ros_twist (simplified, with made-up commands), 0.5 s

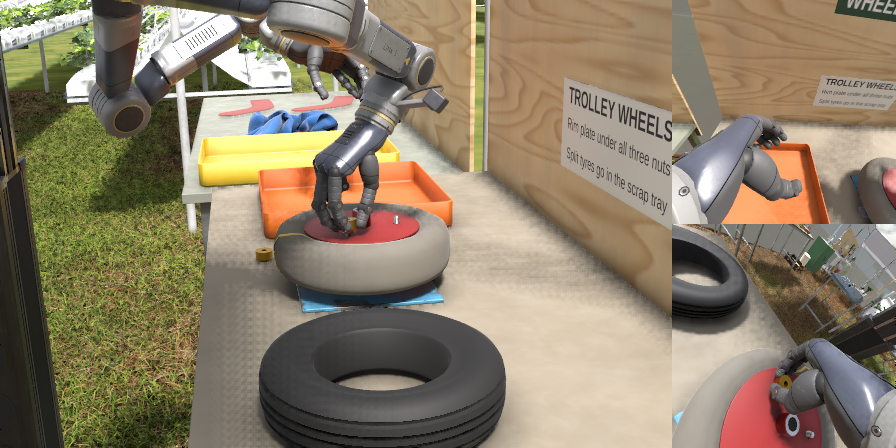R 419 -120 113, 0 0 -100, -89 -46 0, 13, tips 21 34 123, 23 58 124, 6 65 126, -10 43 56, -22 42 51. L 463 293 240, 23 -64 -73, -96 -27 -6, 63, tips 15 -8 124, 21 -86 125, 4 -86 125, -12 -87 122, -28 -89 109. Base. Camera 285 -1257 457, 9 95 -29, 99 -11 -3

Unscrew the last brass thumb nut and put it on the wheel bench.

right_twist: {linear: {x: 0.001, y: 0.000, z: -0.011}, angular: {x: 0.00, y: 0.00, z: -1.06}}
right_gripper: {position: 0.028}
right_thumb: {thumb_x: 0.006, thumb_y: -0.040, thumb_z: 0.007}
right_index: {index_x: 0.002, index_y: 0.033, index_z: 0.006}
right_middle: {middle_x: 0.000, middle_y: 0.035, middle_z: 0.005}
right_ring: {ring_x: 0.000, ring_y: -0.002, ring_z: 0.004}
right_little: {little_x: -0.001, little_y: -0.002, little_z: 0.002}
left_twist: {linear: {x: -0.001, y: 0.002, z: 0.000}, angular: {x: 0.00, y: 0.00, z: 0.00}}
left_gripper: {position: 0.064}
left_thumb: {thumb_x: 0.000, thumb_y: 0.000, thumb_z: 0.000}
left_index: {index_x: 0.000, index_y: 0.000, index_z: 0.000}
left_middle: {middle_x: 0.000, middle_y: 0.000, middle_z: 0.000}
left_ring: {ring_x: 0.000, ring_y: 0.000, ring_z: 0.000}
left_little: {little_x: 0.000, little_y: 0.000, little_z: 0.000}
cmd_vel: {linear: {x: -0.001, y: 0.001}, angular: {z: 0.002}}
